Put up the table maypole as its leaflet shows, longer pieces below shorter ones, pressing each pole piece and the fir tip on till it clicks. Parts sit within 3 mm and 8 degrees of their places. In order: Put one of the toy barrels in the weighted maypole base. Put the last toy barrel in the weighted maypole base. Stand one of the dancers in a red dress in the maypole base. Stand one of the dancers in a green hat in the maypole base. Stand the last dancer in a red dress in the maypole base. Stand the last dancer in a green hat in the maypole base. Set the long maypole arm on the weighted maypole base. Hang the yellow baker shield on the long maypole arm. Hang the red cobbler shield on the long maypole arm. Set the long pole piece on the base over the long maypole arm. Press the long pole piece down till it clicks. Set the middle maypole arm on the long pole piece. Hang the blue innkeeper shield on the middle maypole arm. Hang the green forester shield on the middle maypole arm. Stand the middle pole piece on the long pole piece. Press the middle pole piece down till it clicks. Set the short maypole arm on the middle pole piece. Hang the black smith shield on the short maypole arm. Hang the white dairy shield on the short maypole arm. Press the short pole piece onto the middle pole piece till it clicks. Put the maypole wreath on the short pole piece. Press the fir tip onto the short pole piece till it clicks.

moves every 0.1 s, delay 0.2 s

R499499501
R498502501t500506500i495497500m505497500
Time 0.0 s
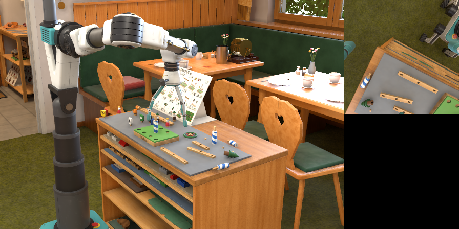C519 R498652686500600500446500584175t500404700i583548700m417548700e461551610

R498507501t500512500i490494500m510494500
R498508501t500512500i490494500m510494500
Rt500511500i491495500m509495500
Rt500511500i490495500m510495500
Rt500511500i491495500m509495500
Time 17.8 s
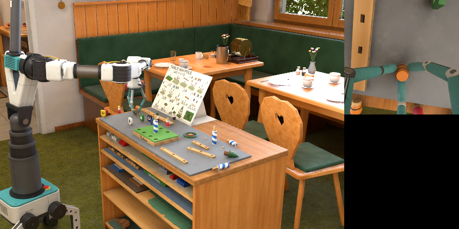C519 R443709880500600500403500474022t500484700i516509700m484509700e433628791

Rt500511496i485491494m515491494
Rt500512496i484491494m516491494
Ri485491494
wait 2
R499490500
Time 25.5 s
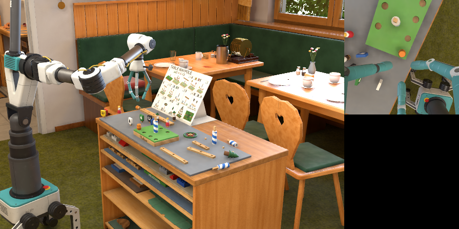C519 R454664801500600500414500449037t500475699i522512699m478513699e409622731

R498486500500482500500
R498488500500486500500
R498492500500491500500
hold
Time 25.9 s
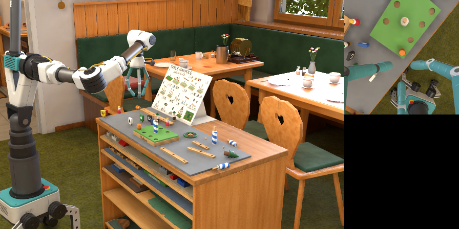C519 R454659801500600500427500432037t500475699i522512699m478513699e410622732

hold
hold
hold
B501498506
B504494521
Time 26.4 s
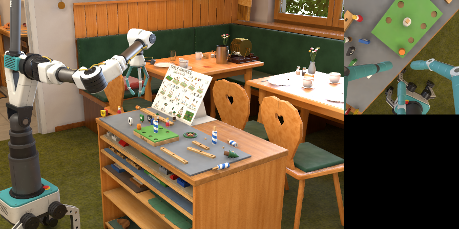C519 R454659801500600500429500429037t500475699i522512699m478513699e410622732

B507490538
B509487551
B509487555
B509488549
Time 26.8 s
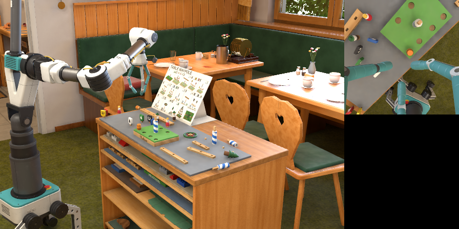C519 R459659813500600500435500424037t500475699i522512699m478513699e423622744

B507492535
B503496517
hold
hold
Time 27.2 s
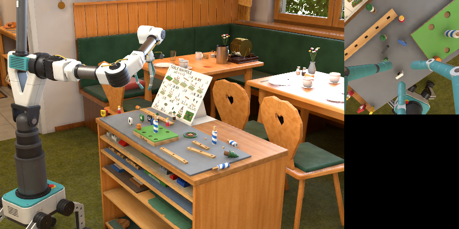C519 R464659834499600500446499416037t500475699i522512699m478513699e435622759

hold
hold
hold
hold
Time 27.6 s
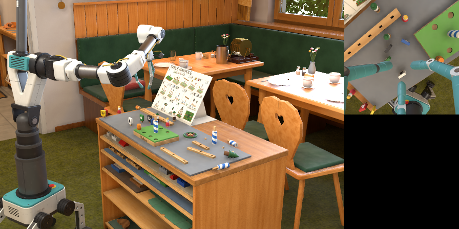C519 R463659835500600500446500416037t500475699i522512699m478513699e434622759

hold
hold
R498498501500501500500t500498500i502501500m498501500
R497496503499502499500
